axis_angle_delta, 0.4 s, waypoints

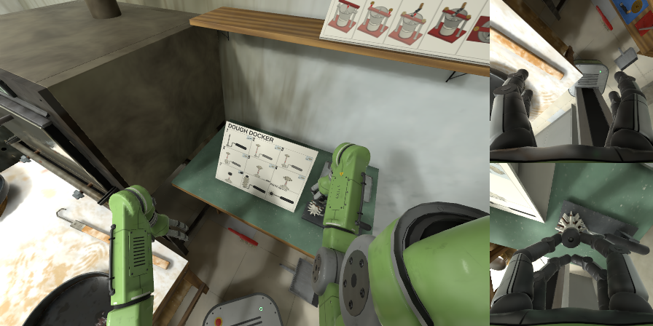R 384 -398 151, 0 0 -100, -37 -93 0, 24, tips 18 -20 147, 18 20 147, -18 6 142, -18 -8 143. L 394 201 129, 0 0 -100, 0 -100 0, 126, tips 18 74 147, 18 -74 147, -18 -74 147, -18 74 147. Base. Camera 107 -19 808, 62 -15 -77, -24 -97 0

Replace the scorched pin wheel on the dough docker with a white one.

right position: 0.0 0.1 0.0; rotation: -0.01 0.04 -1.00 2.3; gripper: 2.5; thumb: 0.0 -0.1 0.0; index: 0.0 0.1 0.0; middle: 0.0 0.1 0.0; ring: 0.0 -0.1 0.0
left position: 0.0 0.0 0.0; rotation: -0.35 -0.94 -0.01 0.1
base: 0.0 0.0 0.0
